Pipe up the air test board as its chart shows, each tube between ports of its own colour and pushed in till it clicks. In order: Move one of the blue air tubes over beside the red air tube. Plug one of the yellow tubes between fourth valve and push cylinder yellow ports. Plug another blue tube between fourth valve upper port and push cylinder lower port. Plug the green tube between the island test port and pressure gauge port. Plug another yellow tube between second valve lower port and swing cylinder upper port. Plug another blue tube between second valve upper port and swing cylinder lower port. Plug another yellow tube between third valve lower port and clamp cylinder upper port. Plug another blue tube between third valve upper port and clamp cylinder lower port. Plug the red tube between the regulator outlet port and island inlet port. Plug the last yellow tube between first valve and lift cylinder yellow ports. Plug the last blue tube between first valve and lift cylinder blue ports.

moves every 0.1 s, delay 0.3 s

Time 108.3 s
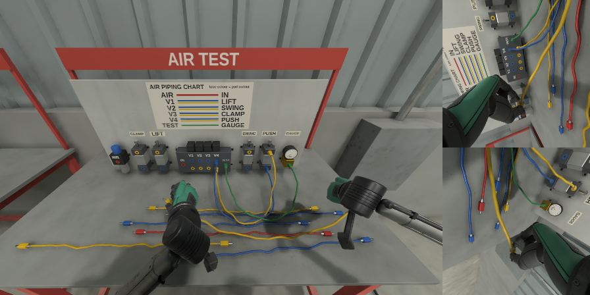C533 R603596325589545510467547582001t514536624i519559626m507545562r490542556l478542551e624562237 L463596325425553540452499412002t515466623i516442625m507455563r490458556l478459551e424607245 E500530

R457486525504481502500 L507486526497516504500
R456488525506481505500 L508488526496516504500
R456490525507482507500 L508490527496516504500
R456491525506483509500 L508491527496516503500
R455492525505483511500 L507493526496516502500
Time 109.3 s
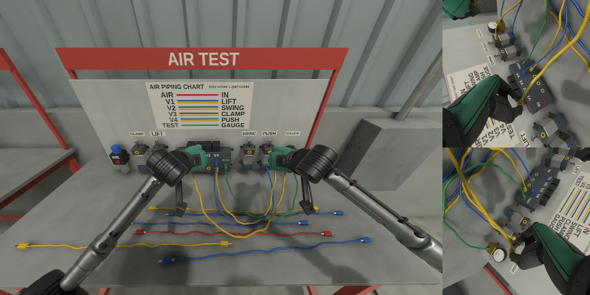C533 R557582354560547565420530551002t516535624i515558625m507545562r490543555l478542551e607580260 L471582354451552570414481453002t515466623i516442625m507455563r490457556l478458551e421597266 E500530

R471506521498483512500 L504525522497515493500
R485510524497483511500 L501540524497514491500
R496512525495483511500 L499548525497514491500
R503511524494484510500 L498548524497513491500
R506510521495486509500t501519493 L497545520497511492500
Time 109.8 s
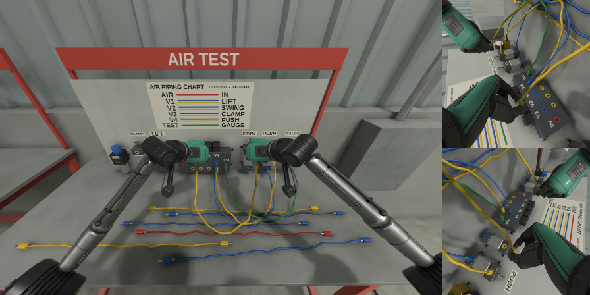C533 R535582366528556578404513525002t518535624i516558625m507545562r490543555l478542551e598583268 L476587366477559577403487480002t515466623i516442625m507455563r490457556l478458551e419594270 E500530

R505508517496490506500 L498538516498508494500
R503506512498495503500 L499529511499504497500
R501504507 L500518507t502488497i502514495
L500508503t502490498i502512496
R500500500t500519493i504481492 L500502500t502493498i501508497
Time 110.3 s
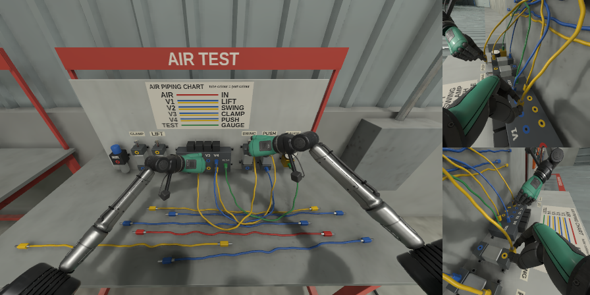C533 R534587376501564577400501501002t518535624i516558625m507545562r490543555l478542551e597580272 L476609376499564577400500499002t514466623i516442625m507455563r490457556l478458551e417594268 E500530

hold
hold
hold
hold
hold
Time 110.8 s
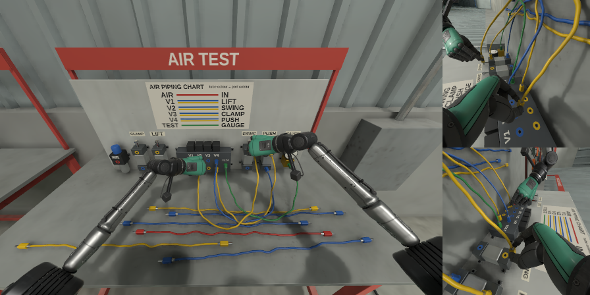C533 R534588378500564577400500500002t516535624i519558626m507545562r490543555l478542551e596580273 L476612378500564577400500500004t515467624i516442625m507455563r490457556l478458551e418594268 E500530

Rt505519493
R500502501 L499503501499500500500
R499507502499501500500 L498510503496500500500
R498511504499502500500 L498515506494500500500
R498513505499502500500t506519493 L498516507495500500500
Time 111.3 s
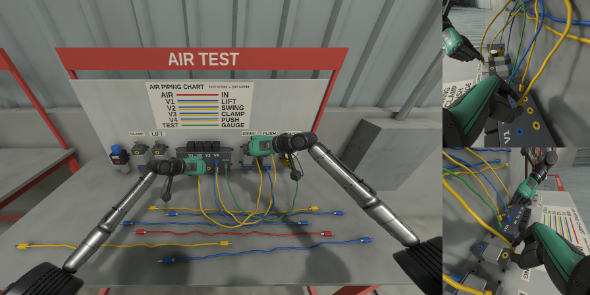C533 R534588378500564577400500500001t515536624i520558626m507545562r490543555l478542551e596580273 L475613378500564576400500500004t515467624i516442625m507455563r490457556l478458551e418594269 E500530

R498513506499502500500 L498513506496500500500
R498512507499502500500 L498509505497499500500
R499509508 L499505505498499500500
R500504506500501500500 L499503504499500500500
R500501504 L500500504
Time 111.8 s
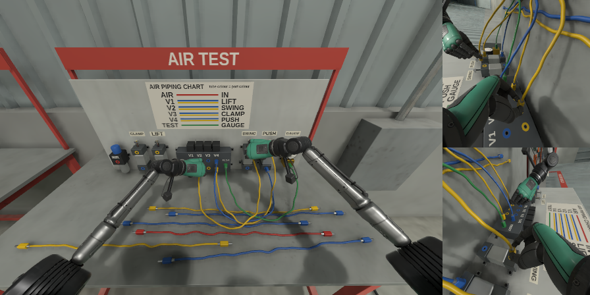C533 R534594380503566575400500503001t516535624i520558626m507545562r490543555l478542551e594581274 L474620380500570571400500499004t515467624i516442625m507455563r490457556l478458551e420593271 E500530

hold
Rt506519493i499480491
hold
Ri503482492
hold
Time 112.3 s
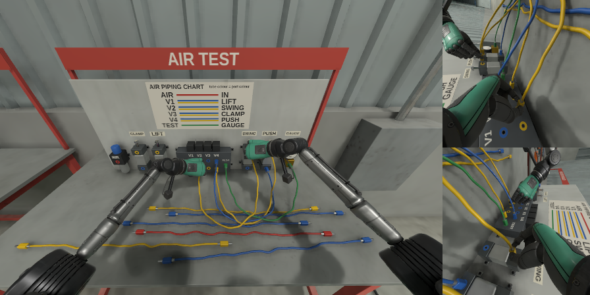C533 R533596383504566575400500505002t516535624i519558626m507545562r490543555l478542551e592582275 L474621382499571570400500499004t515467624i516442625m507455563r490457556l478458551e422592273 E500530

Rt500520492i503483493
R500499500 L500499499
R500499501 L499498501
R500499504 L499499504
R500499507t499519493i503482493 L500499507
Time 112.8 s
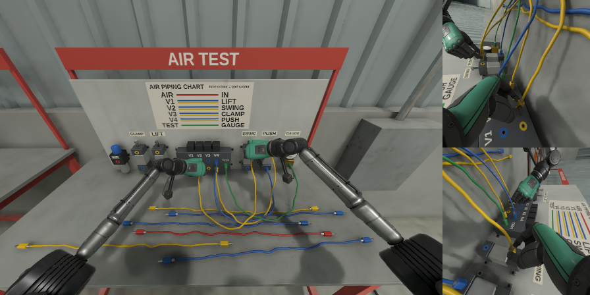C533 R533596383504566575400500505002t520535624i516558625m507545562r490543555l478542551e592582275 L474621382499571570400500499004t515467624i516442625m507455563r490457556l478458551e422592273 E500530

R500499509 L501500508
R499500507 L500499508
R500499506 Lt500490497
Rt496518493i503481492 Lt500488497i502510497
Lt500486496i502512496
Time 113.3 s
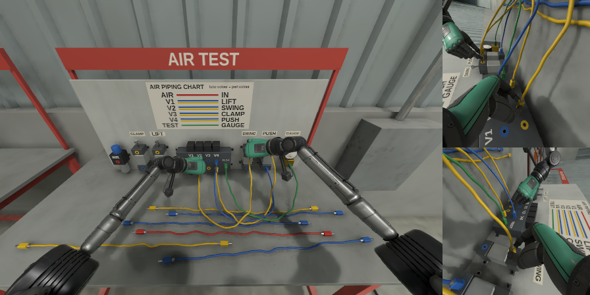C533 R533596385503566575400500504001t521536624i516558625m507545562r490543555l478542551e591581277 L474620385499571570400500499004t516467624i516442625m507455563r490457556l478458551e423591275 E500530

Lt501485495i503514495
Rt495517494i504480492 Lt501483494i503517493
L500502504t502477491i504523490
Rt494517494 L500503507t502471487i504529485
L500503510501500500500i505529485
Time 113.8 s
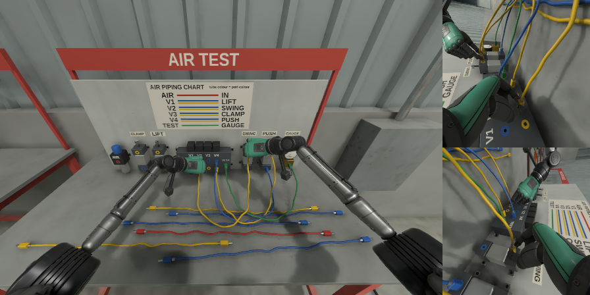C533 R533596386503566575400500504001t521536624i516559625m507545562r490543555l478542551e591581278 L474620386499571570400500499003t516466624i517442625m507455563r490457556l478458551e423591276 E500530

L499503511t503470487
Rt493517493 L498503512t503471487i506530485
L497503513502500500500
L497503513
L498503512
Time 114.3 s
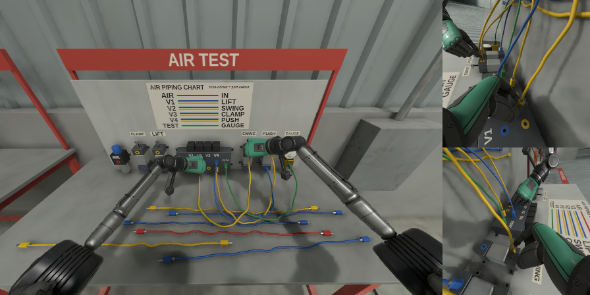C533 R533595386504566575400500505001t520536624i519559626m507545562r490543555l478542551e590581279 L474621388500571571400500500001t516465624i516443625m507455563r490457556l478458551e425590279 E500530

L498503513
L498503513
L498502513
Rt498517494
hold
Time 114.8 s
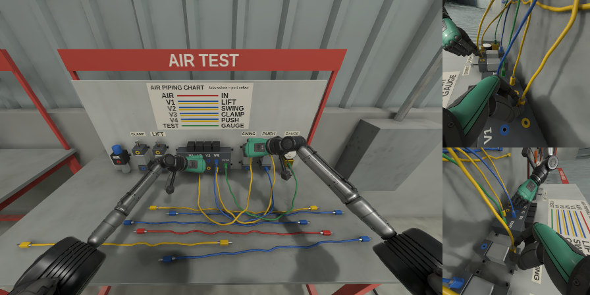C533 R533595386504566575400500505001t517536624i519559626m507545562r490543555l478542551e590581279 L474621390500570571400500500001t518465624i516443625m507455563r490457556l478458551e425589280 E500530

hold
R500502495
R500501485500499500500
R501494483501497500500t502518494i501480491
R503485488501497500500
R503483495501497500500t507518494
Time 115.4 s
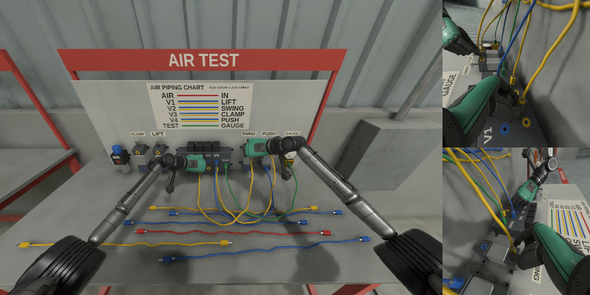C533 R533595385504566575400500505001t514536624i519558626m507545562r490543555l478542551e591581278 L474621390500570571400500500001t519465624i516443625m507455563r490457556l478458551e426589280 E500530

R502487500
R501493503
Rt508519494
hold
hold
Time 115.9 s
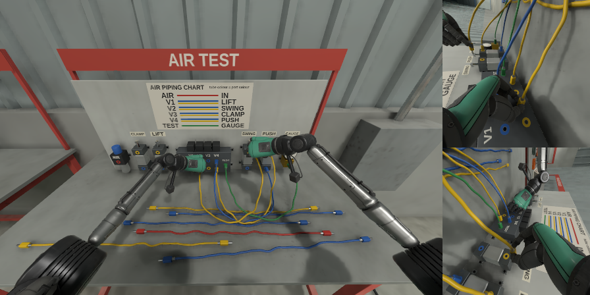C533 R534588378501564577400500501001t512535624i520557625m507545562r490543555l478542551e596580274 L474621390500570571400500500001t520465624i516443625m507455563r490457556l478458551e426589280 E500530

hold
Rt506520493
R500503504
R500503505t507520492
R500504507
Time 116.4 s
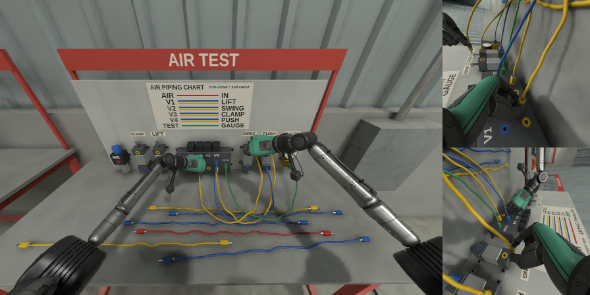C533 R534587378501564577400500501002t515535624i520557625m507545562r490543555l478542551e597580274 L474621390500570571400500500001t520465624i516443625m507455563r490457556l478458551e426589280 E500530

R500504507
hold
hold
hold
R500503504
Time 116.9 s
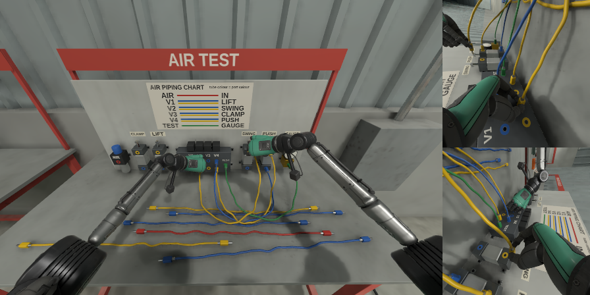C533 R534588379501564577400500501002t517535624i520557625m507545562r490543555l478542551e596580275 L474621390500570571400500500001t520465624i516443625m507455563r490457556l478458551e426589280 E500530

R498513507501501500500
R497522511502501500500
R497523512502501500500
R498516513501501500500
R499509510501501500500
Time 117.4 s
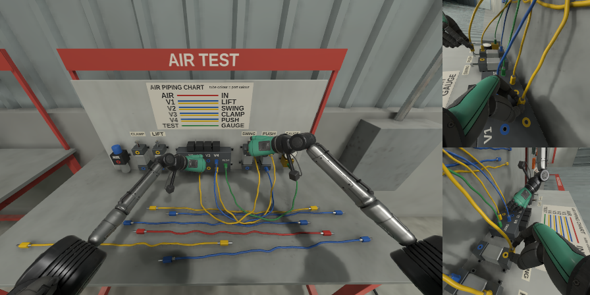C533 R534591380501563577400500501002t518535624i520557625m507545562r490543555l478542551e595582274 L474621390500570571400500500001t520465624i516443625m507455563r490457556l478458551e426589280 E500530

R499504508
R500502508
R500502510
R500502512
R500502512
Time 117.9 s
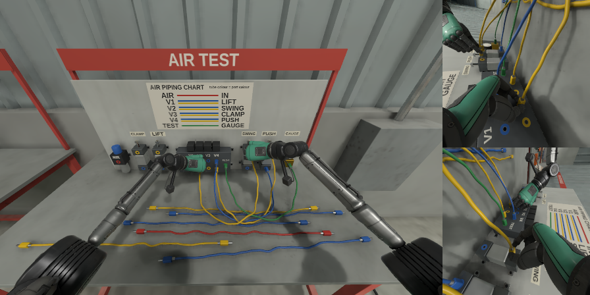C533 R533596384502561579400500503002t518535624i520557625m507545562r490543555l478542551e593583275 L474621390500570571400500500001t520465624i516443625m507455563r490457556l478458551e426589280 E500530

Rt505520493i499481492
hold
R501502506
Rt503520492i503484493
Rt501521492i503483493
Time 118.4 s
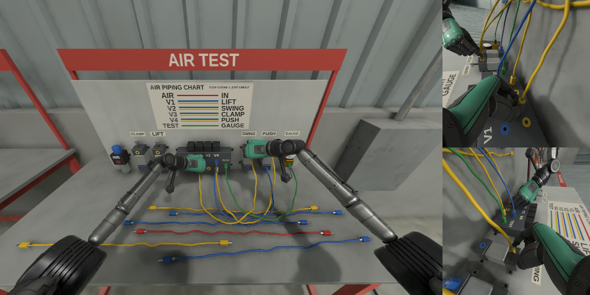C533 R533596387502561579400500502002t519535624i519558625m507545562r490543555l478542551e591582278 L474621390500570571400500500001t520465624i516443625m507455563r490457556l478458551e426589280 E500530

R502502507t502530486i505474487
R501502509t502531485i506472486
R501502512
R503503514t501531486
R504504515t499530486
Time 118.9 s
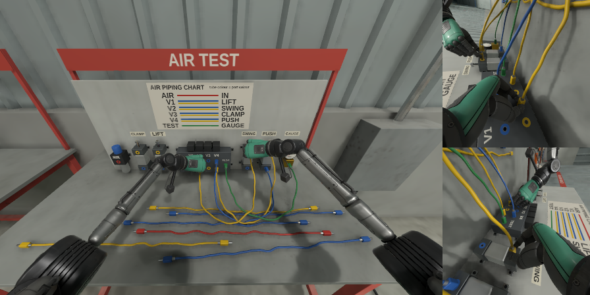C533 R533596388502561579400500502001t521535624i516557625m507545562r490543555l478542551e590582278 L474621390500570571400500500001t520465624i516443625m507455563r490457556l478458551e426589280 E500530

R504504516t497530486i506471486
R504504517
R503505517
R502504514
R502503512
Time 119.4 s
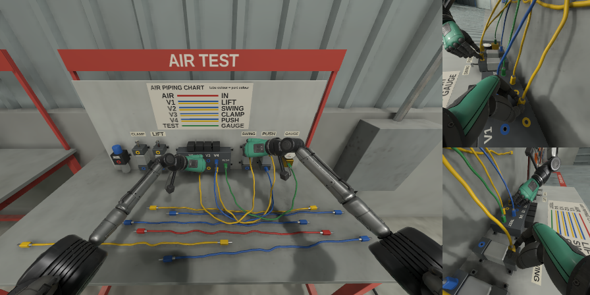C533 R533596390501562579400500502000t525537624i516558625m507545562r490543555l478542551e589581280 L474621391500570572400500500001t520465624i516443625m507455563r490457556l478458551e426589281 E500530

hold
hold
hold
R501503507t497516494i503485494
R500502503t500499500i500499500
R500502503i500501500
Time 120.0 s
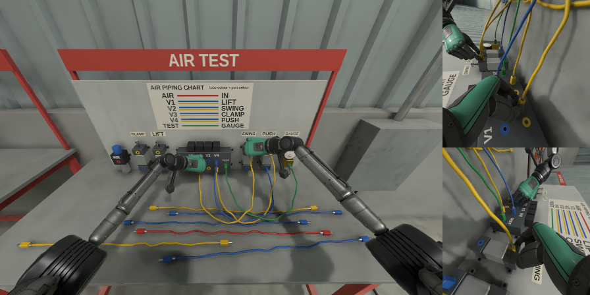C533 R533596391501562579400500502000t525537624i516557625m507545562r490543555l478542551e588581281 L474621391500570572400500500001t520465624i516443625m507455563r490457556l478458551e426589281 E500530

R500502503t500499500i500501500
R500503499498500500500t500499500i500502500
R501504495498499500500t499499500i499502500
R501504493497498500500t495496500i499505500m500499504r500498504l501498502
R502504493t493496500l500499502
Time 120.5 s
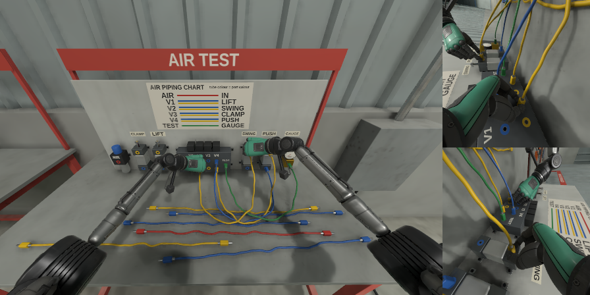C533 R533596390502562579400500502005t525533624i516560625m507545562r490543555l478542551e589581279 L474621390500570571400500500001t520465624i516443625m507455563r490457556l478458551e426589280 E500530

R501503497498499500500t493497500m499499508r500498507l501498506
R501503501t495499500m499500505r500500504l500500504
Rm500500504r500500502l500499502
Rt498503500i500497500m500500505r500499504l500499503
Rt498505500i500495500l501499503
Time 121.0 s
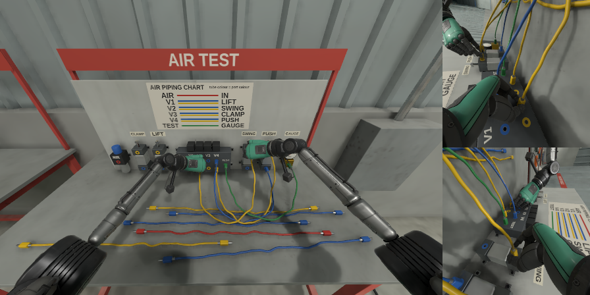C533 R534597386500564577400500500010t517529624i515565625m506544570r490541562l478540556e591581278 L474621390500570571400500500001t520465624i516443625m507455563r490457556l478458551e426589280 E500530

hold
Rt500504500i501495500
Rt500504500i500500499
Rt501504499i501495499m500500499
Rt501511496i502488496m500500497r500501498l500501498
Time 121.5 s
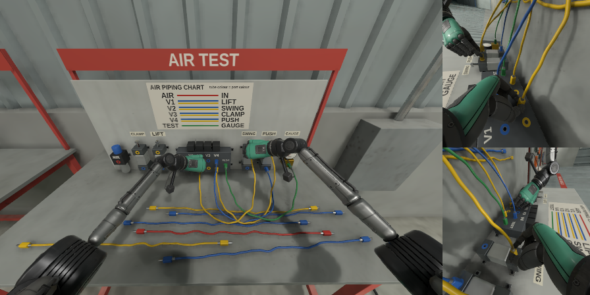C533 R534597386500564577400500500004t515533625i516561626m506544575r490540566l479539559e591581278 L474621390500570571400500500001t520465624i516443625m507455563r490457556l478458551e426589280 E500530

Rt502518493i503481493r500500497l501500497
Ri503480492m500500497r500500497l501500497
Rt501518493m500500497r500500497l501501498
Rm500500497r500500497l501500498
Rt502518493m500500497r500500497l500500498
Rm500500497r500500497l500500498
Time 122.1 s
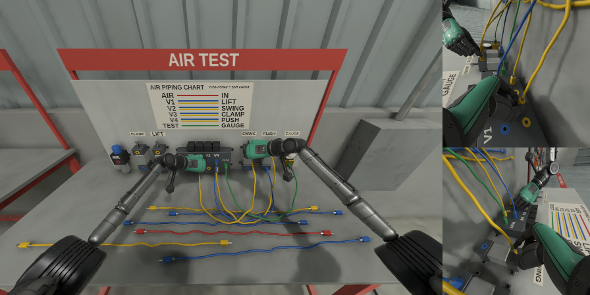C533 R534597386500564577400500500002t515535624i516559625m506544571r490540563l479539556e591581278 L474621390500570571400500500001t520465624i516443625m507455563r490457556l478458551e426589280 E500530

hold
Rm500500497r500501497l500501498
hold
Rm500500497l500501498
Rt503521492i504478491r500501499l500501499
R500502505t504528487i506471486m500501498
R501502508t504529487i506470486r500501499
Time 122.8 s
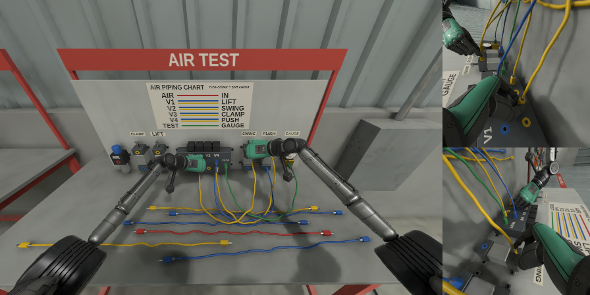C533 R534597386500564577400500500002t515536624i516560625m507544565r490541557l479541552e591581278 L474621390500570571400500500001t520465624i516443625m507455563r490457556l478458551e426589280 E500530

R501502510t504529486i506470485r500501499
R502502512
R503503513r499501499
R504504515t502528487
R504504516
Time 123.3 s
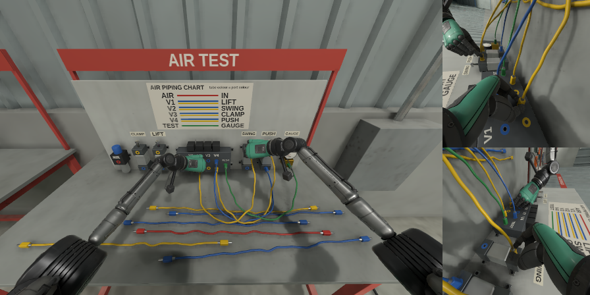C533 R533597388500564576400500500001t516536623i516559625m507545563r490542556l478541551e590581279 L474621391500570572400500500001t520465624i516443625m507455563r490457556l478458551e426589280 E500530

R503505516
R503504516
hold
R503504514
R503504514
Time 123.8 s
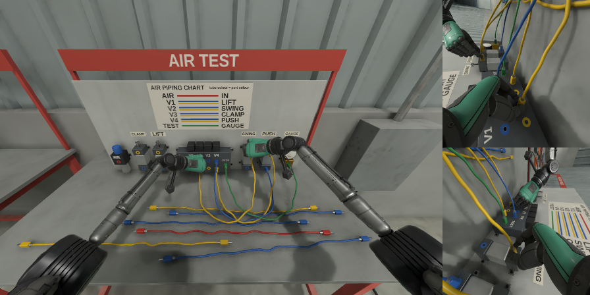C533 R534597389499565576400500499000t519537623i516559625m507545563r489543556l478541551e589580281 L474621391500570572400500500001t520465624i516443625m507455563r490457556l478458551e426589281 E500530

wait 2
R502504508t499522491i504477490 L499503505t499478491i504523490
R501504503t499508498i501492498 L499503500t499492498i501508498
R500504502t500499500i501500500 L500503500500499500500t500501500i499500500
Ri500501500 Lt500501500i499499500
R501503503t501499500i500502500 Lt501501499i500499499
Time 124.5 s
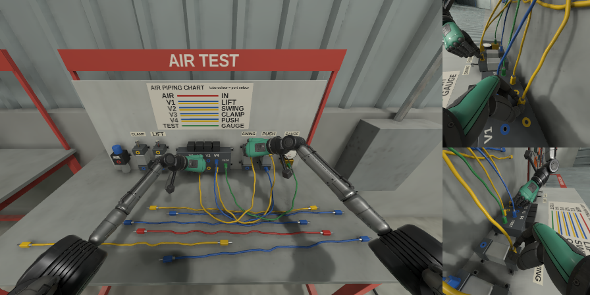C533 R534597389500565576400500499001t519536623i516559625m507545563r489543556l478541551e589580280 L474621390500570572400500500002t520465624i516443625m507455563r490457556l478458551e426589280 E500530

Rt501498500i500502500 Lt501502499i500498499
Rt500495500i500504500m500500502r500499501l500499501 Lt500505500i500494499m500500502r500501501l500501501
Rt497495500i499505499m500501504r501497503l500499504 Lt497506501i499493500m500499504r500503503
R500499499t496496501i499503500m500499505r500498506l500499503 Lt496503501m500501505r500502506l500501504
R500498498m500498507r500499504l501499505 L500500499i500498501m500502507r500501504l501503505
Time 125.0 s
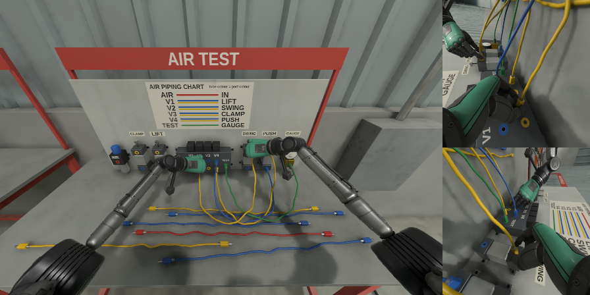C533 R534598388500564576400500500005t520534624i516562625m507545563r489543556l478541551e590581278 L474621389499570572400500499006t520468623i516440625m507455563r490457556l478458551e425590277 E500530

R501498497t498498500m500498506r500500503l501499504 Lt498500500r500500503l501501506
R501498497t499499500m499500505r500500502l501499504 Li500501500m499500505r500500502
Rr500500502 Lr500500502l500499503
Rm500500502r500500502 Lr500500502l500500502
Rr500500502l500500501 Lm500500501r500500502
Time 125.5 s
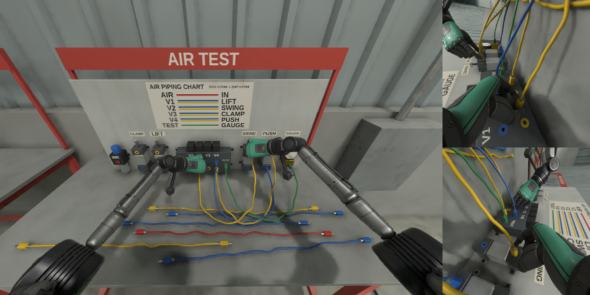C533 R534597387500564577400500500012t516528624i515567625m507543571r490540562l478540557e590581277 L474621388499570572400500499013t516473624i515433626m507457571r490460561l479461556e425590277 E500530

R500499499m500500501r500500502 L499498499r500500502
R500489494r500500502 L500492496r500500502
R500477488 L500484493
R499470477500504501500 L500477490
R499471468500509503500 L500474487500499500500
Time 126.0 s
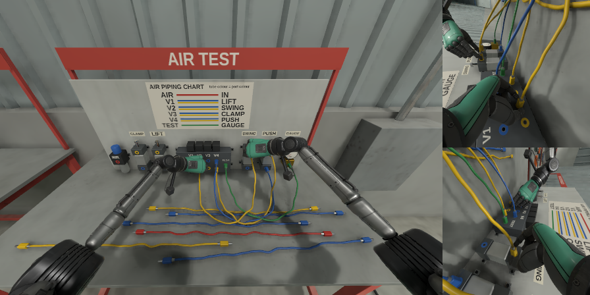C533 R534596386500564576400500500013t516527624i515567625m506543574r490540565l478539560e591581277 L474621388499570572400500499013t516473624i515433625m506456574r490460565l478461560e425590277 E500530

R504481463500514504500 L501475484500493501500
R510491464501516505500 L502478482500486501500
R519499468501517505500 L503481481500482501500e501512486
R528502474501517505500 L503483480500481500500
R534505479501518504500 L502485478501481500500
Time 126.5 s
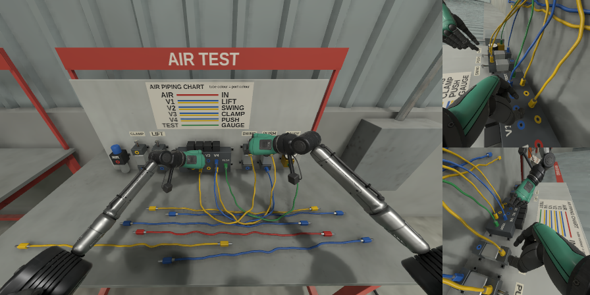C533 R536584372509564576401496515013t515527624i515567625m506543574r490540566l478539560e599581270 L474609382494569572400499492013t516473624i515433625m506456574r490460566l478461560e420591274 E500530

R535506482501518503500 L499486477501481501500
R536505484501518503500e509506470 L497488477500480501500
R536505485501518502500 L495490477500480501500
R537506486501518501500 L493493477501481501500
R537506487501518500500 L492495476501481502500
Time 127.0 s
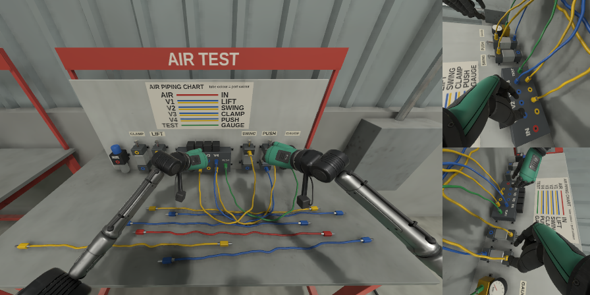C533 R554586359529564571413486547013t515527624i515567625m506543574r490540566l478539560e609584250 L473600369468568565410499456013t516473624i515433625m506456574r490460566l478461560e423598266 E500530

R538506487501518500500 L490496477500480502500
R538507488500519500500 L490496477500480501500
R538507489499519499500 L489498478500481501500
R538507489499519499500 L489499478500481501500
R539507489498519498500 L488500478500480501500
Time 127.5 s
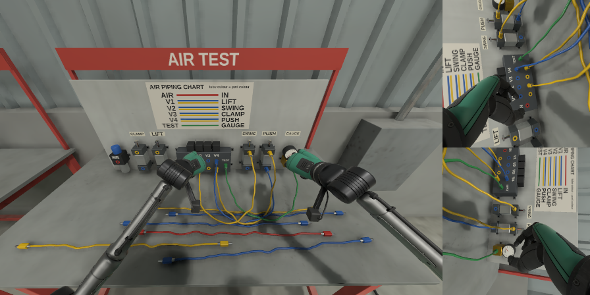C533 R572589352547563562430484570013t515527624i515567625m506543574r490540566l478539560e611586240 L468597358448567553428499430013t516473624i515433625m506456574r490460566l478461560e427602261 E500530

R539509489497519498500e494508491 L488501478500480502500
R538510489497518498500 L488504479499481502500
R538511489496518498500 L488507480499481502500
R538513490495518498500 L489512482500481501500
R537516491495518498500 L492518485500481501500
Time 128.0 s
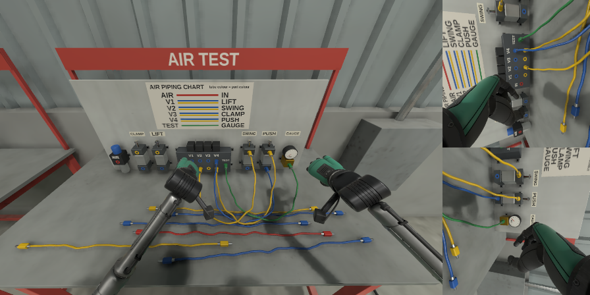C533 R593593345565564541457487589013t515527624i515567625m506543574r490540566l478539560e609589233 L461597345432566533456500410013t516473624i515433625m506456574r490460566l478461560e432605257 E500530

R533521491495518498500 L495523491499481501500
R529526493495518499500 L497526496499481501500
R520532496495515499500 L499527499500486502500
R510534499496512499500 L500525500500492501500
R503528500498507499500 L500520500
